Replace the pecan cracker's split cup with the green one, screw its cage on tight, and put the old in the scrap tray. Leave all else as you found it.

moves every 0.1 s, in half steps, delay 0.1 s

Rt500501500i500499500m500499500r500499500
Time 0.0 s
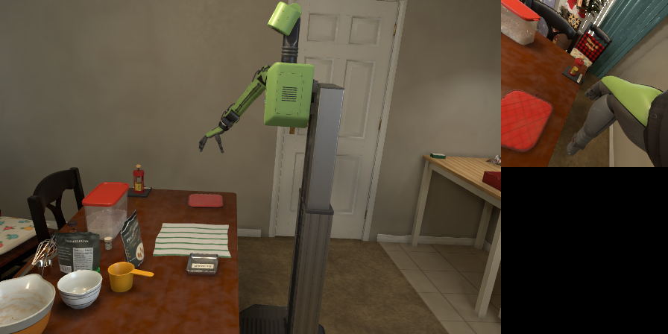C516 R456629772500600500400500502096t515488623i521606624m504606625r487607622e526524766

R503502487500494500500t500509501i500491501m500491500r500491500
R507504467499484502500t500512501i500487501m500488500r500488500
R510506444497476503500t500508501i500492501m500488500r500488500
R514506423495468506500t500506500i500495500m500495500r500495500
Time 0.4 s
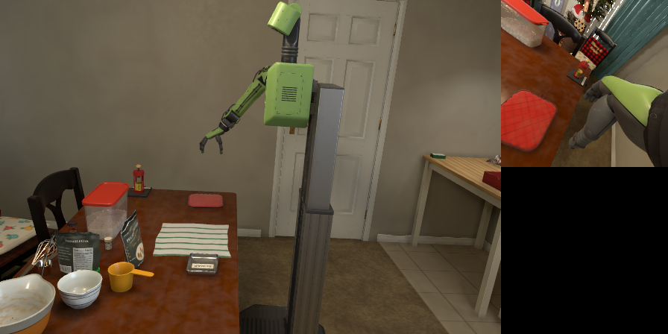C516 R458630763498600499401498488080t515499624i521594626m504593625r488594622e528526766

R516502407495460509500t500501500i500500499m500501500r500496500
R516498395494454513500t500512501i500494500m500498500r500498500
R516490389493452518500t500502500i500499500m500499500
R514482388494452521500t500511500i500494501m500496500
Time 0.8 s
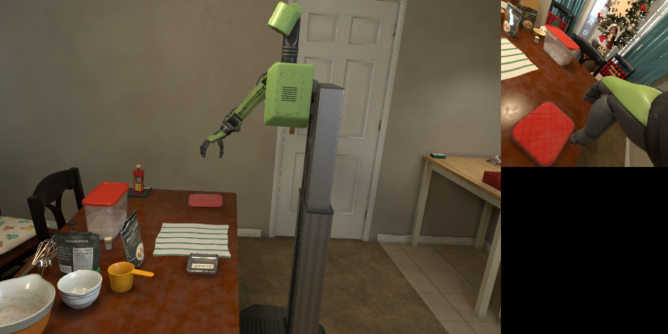C516 R461629742490599494410488459070t515506625i521590625m504592625r488591622e533530766

R514476391495454525500t500497499i500501500m500498500
R514470395496456527500
R513466402494460529500
R513464415494464529500t500497500
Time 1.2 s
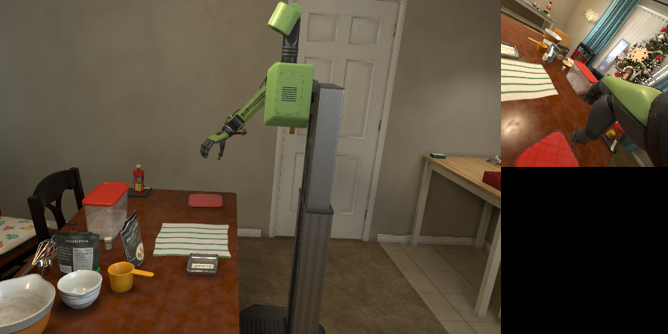C516 R463623719474595485433471432071t515504624i521590625m504591625r488591622e538535765

R508466429495472525500
R507468441497478523500
R505474455498482519500
R505480468497486513500
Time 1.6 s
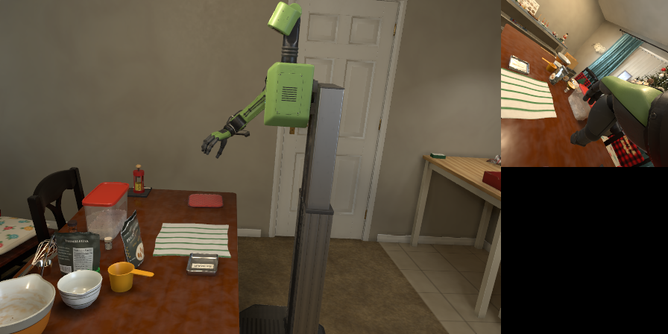C516 R464615704460589476454458422073t515503624i521591625m504591625r488591622e541538765

R504488480498492509500
R502494491
R500498497
hold
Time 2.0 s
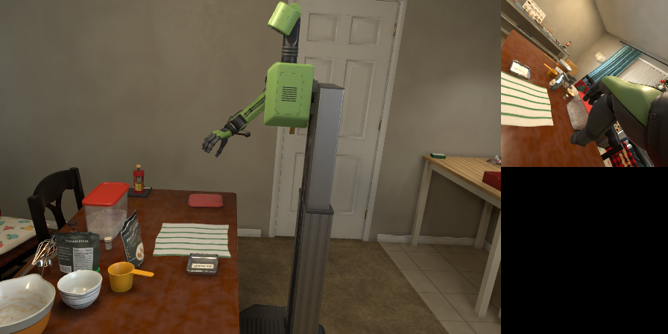C516 R464614702458587475457457421073t515503624i521591625m504591625r488591622e542539765

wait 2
B500500504
B500500510
B500500517
B500500524
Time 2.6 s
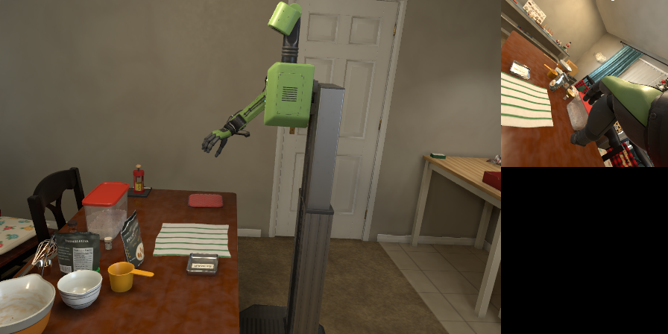C516 R463614701459587474458457420073t515503624i521591625m504591625r488591622e539539764

B500500530
B500500536
B500500542
R501498498499498502500 B500500548
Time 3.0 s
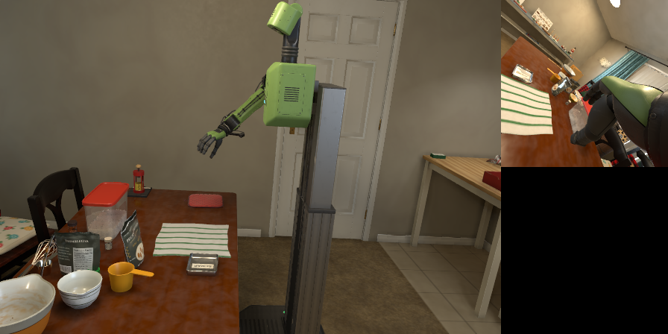C516 R456614690462587469468457416073t515503624i521591625m504591625r488591622e525539762

B500500553
B500500557
B500500562
B500500567
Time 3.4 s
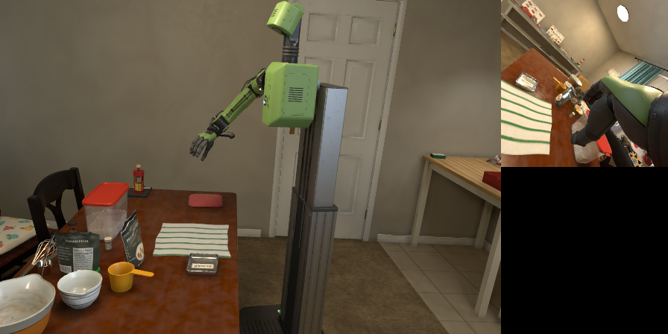C516 R449614672468587462484456412073t515503624i521591625m504591625r488591622e504539755

R500500497 B500500570
B500500574
B500500576
B500500579
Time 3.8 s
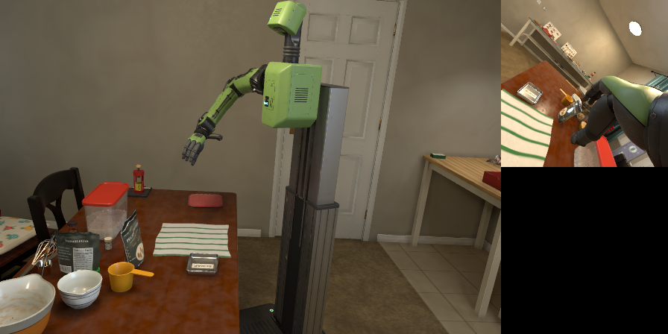C516 R444614651476587457501456410073t515503624i521591625m504591625r488591622e479539742

B500500581
B500500582
B500500583
B500500583
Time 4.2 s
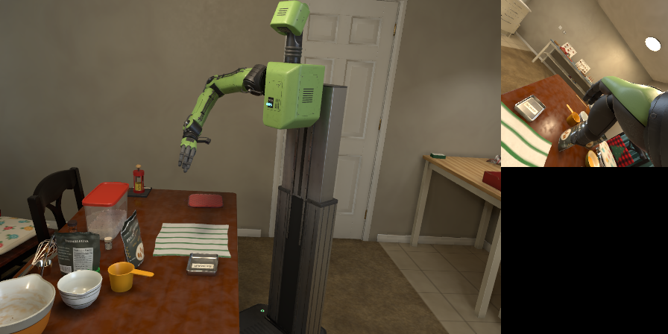C516 R444614624487587452524456413073t515503624i521591625m504591625r488591622e455539720

B500500583
B500500583
B500500581
B500500579
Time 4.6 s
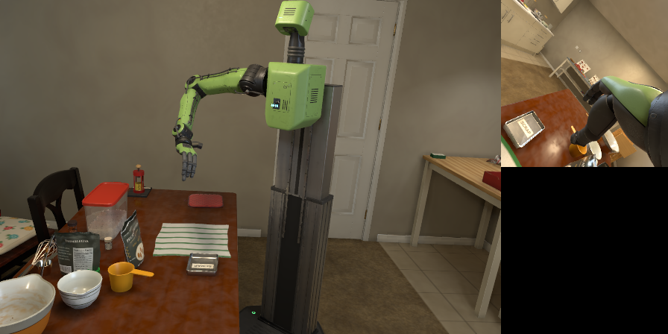C516 R453614594501587451547456424073t515503624i521591625m504591625r488591622e438539693

B500500577
B500500574
B500500571
B500500567
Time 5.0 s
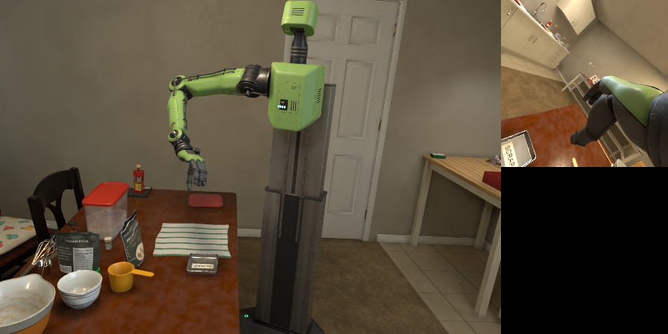C516 R466614572513587452563456436073t515503624i521591625m504591625r488591622e429539665

B500500563
B500500557
B500500553
B500500547
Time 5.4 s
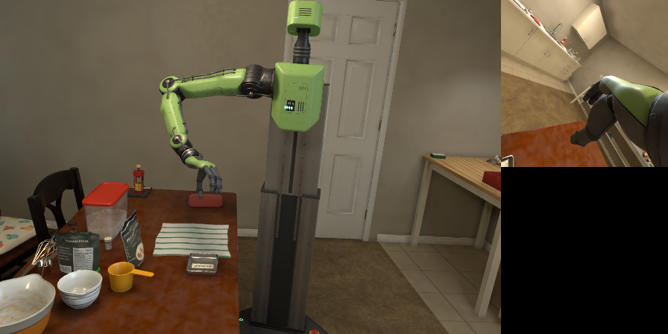C516 R478614559520587455573456447073t515503624i521591625m504591625r488591622e426539642

R500500500 B500500542
B500500536
B500500530
B500500524
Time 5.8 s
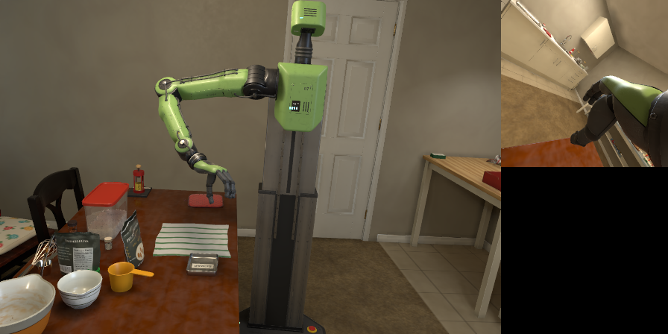C516 R489614550526587458579456458073t515503624i521591625m504591625r488591622e426539628

B500500517
R500502500 B500500510
hold
hold
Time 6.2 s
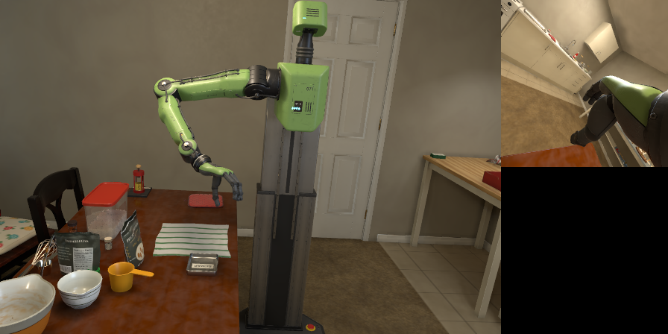C516 R492614548528587459581456461073t515503624i521591625m504591625r488591622e427539623

hold
R494498485495504509500 B500500500
R485496467489508517500
R477492453485512524500
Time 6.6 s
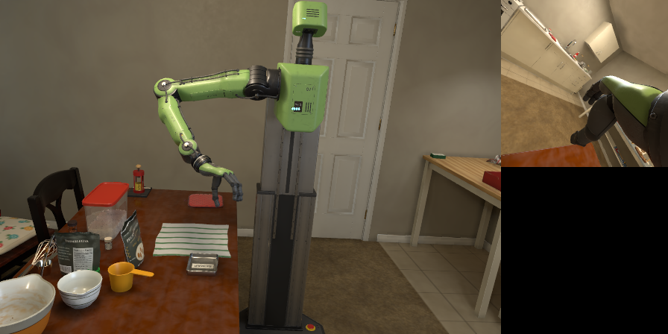C516 R491614545523587456582459460073t515503624i521591625m504591625r488591622e427539623

R469488443482516532500
R461478437477520538500
R452470435476524542500
R446460440479526545500
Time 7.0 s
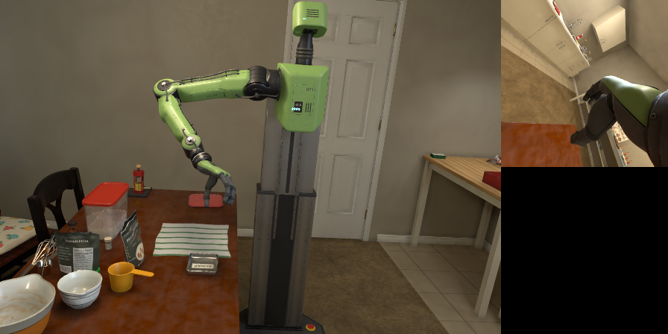C516 R480609530490580441585476452073t515503624i521591625m504591625r488591622e427540622

R441454446481526546500
R440448454482526544500
R439444463485528544500
R444444477488526540500
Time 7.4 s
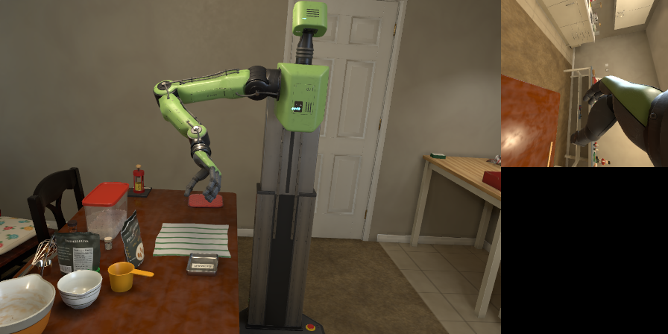C516 R465597520453562438578497438073t515503624i521591625m504591625r488591622e427541620

R449448487491524534500
R457452493493522531500
R464460499495520525500
R473468501496514517500
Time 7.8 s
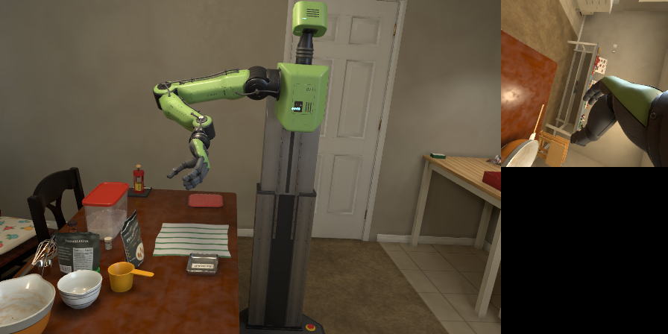C516 R455587518432547444567509426073t515503624i521591625m504591625r488591622e427542618

R482476500497510513500
R489486501499506507500
R496494502
R500498500499502502500
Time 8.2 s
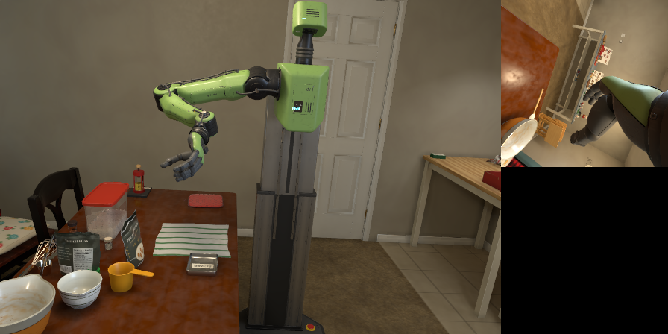C516 R451582519425541448561514422073t515503624i521591625m504591625r488591622e427541617

hold
R500500500500500500500
hold
hold
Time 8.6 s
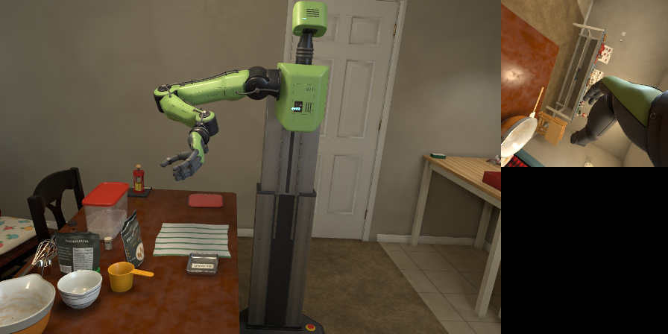C516 R451582519425541449561513422073t515503624i521591625m504591625r488591622e427543618

R496496492494506492500
R488492483487516484500
R480488474482524478500
R478486464479530472500
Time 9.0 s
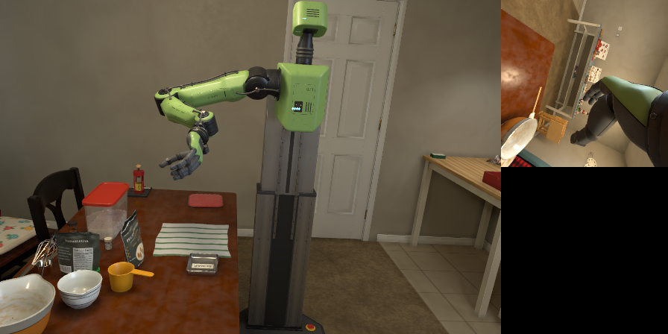C516 R449582517424544452555503416073t515503624i521591625m504591625r488591622e431554619

R475484449478538469500
R471480435482544465500
R467474424489548463500
R461470422499550463500
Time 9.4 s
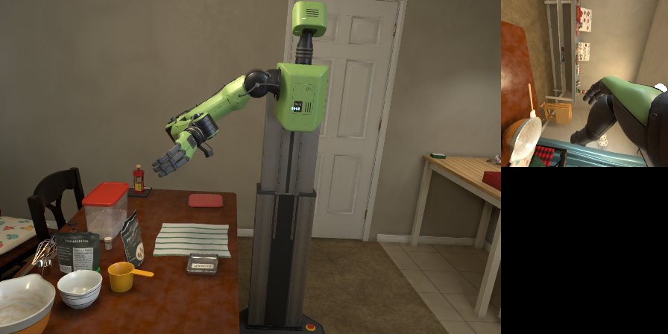C516 R442578503425560472519479404073t515503624i521591625m504591625r488591622e448580604

R455470422510546462500
R451470424519542461500
R453472431522534464500
R457476439522526466500
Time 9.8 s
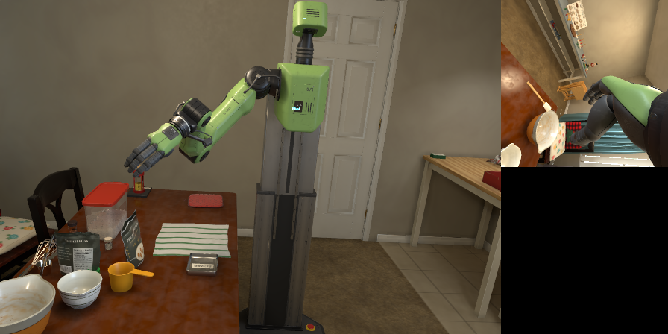C516 R433574487443582502483491402073t515503624i521591625m504591625r488591622e463575571

R462480451517516473500
R468484461513510477500
R473488470511508483500
R481488476507504485500
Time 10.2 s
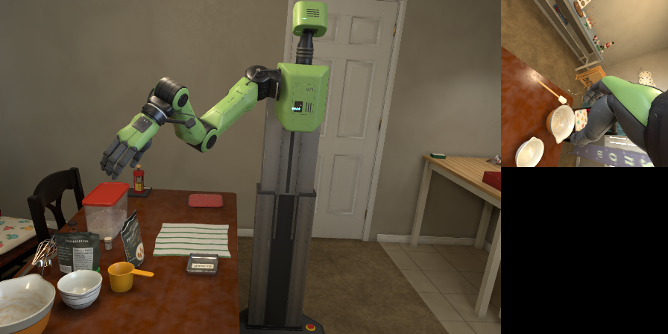C516 R427571479460590518473507404073t515503624i521591625m504591625r488591622e467559555

R487492484505502491500
R492494491502502494500
R494496495501502496500
hold
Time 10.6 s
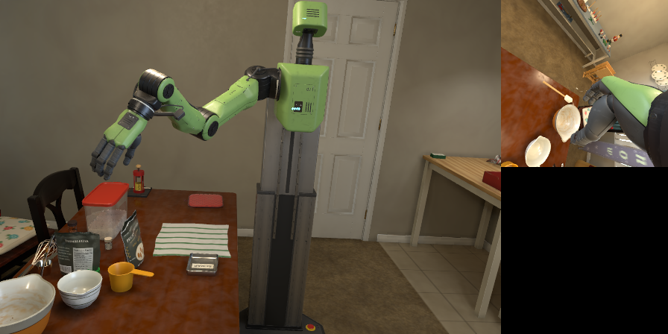C516 R425569476466592521472512405073t515503624i521591625m504591625r488591622e468551552

hold
R500500500
hold
hold
B502500500
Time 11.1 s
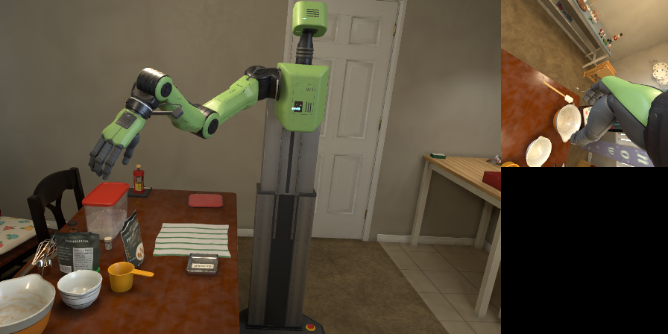C516 R425569476466592521472511405073t515503624i521591625m504591625r488591622e468551552

B509500500
B520500500
B530500501
B539500501
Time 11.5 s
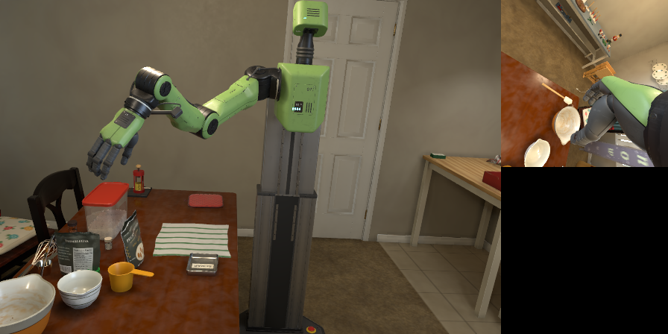C516 R425569469466592520472511405073t515503624i521591625m504591625r488591622e468551544

B547500501
B554500501
B559500501
B563500501
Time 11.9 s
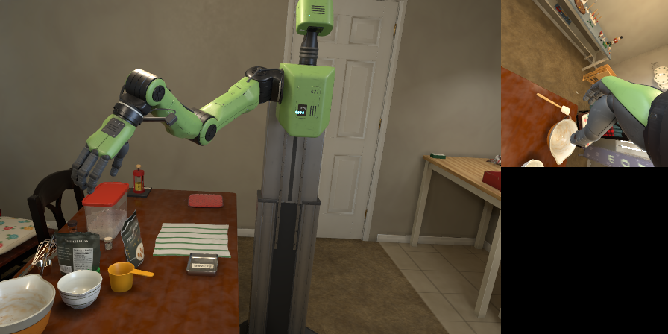C516 R426569441466592521473511405073t515503624i521591625m504591625r488591622e469551520

B566500501
B567500501
B566500501
B564500502
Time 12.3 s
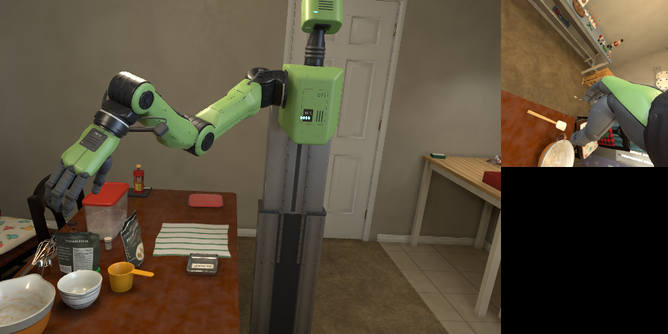C516 R427569411466592521473511404073t515503624i521591625m504591625r488591622e470551491

B560500502
B554500501
B547500501
B539500501
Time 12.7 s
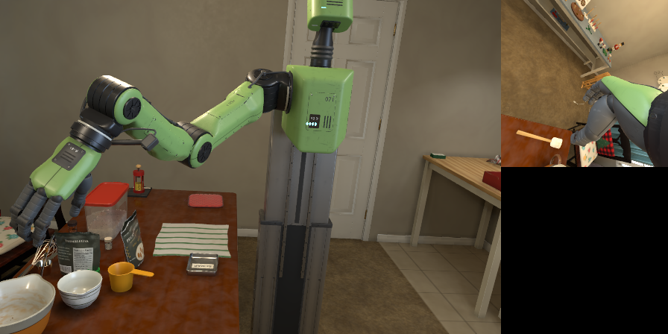C516 R429570387466592521473512404073t515503624i521591625m504591625r488591622e471551466

B530500500
B521500500
B511500500
B503500497
